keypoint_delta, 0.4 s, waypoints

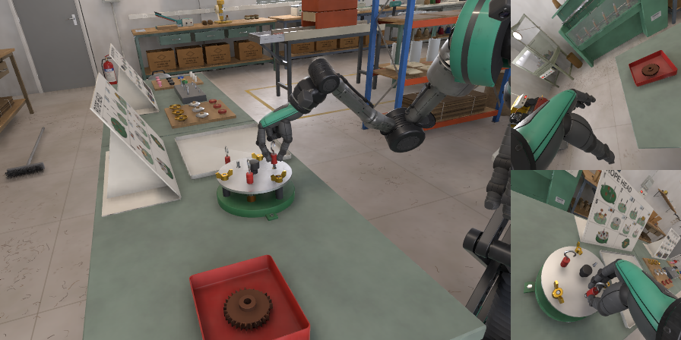R 24 368 789, -5 100 -2, -95 -4 31, 8, tips 14 34 124, 24 57 126, 6 57 125, -10 43 56, -22 42 51. L 279 205 339, 0 100 0, 77 0 63, 96, tips 15 12 123, 21 -106 124, 4 -106 125, -13 -107 122, -28 -104 102. Camera 468, -3 46 89, 100 6 0

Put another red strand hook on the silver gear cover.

R500510500492500503508500497t502505499i498496498m500498499r500500500l500500500 L500500500
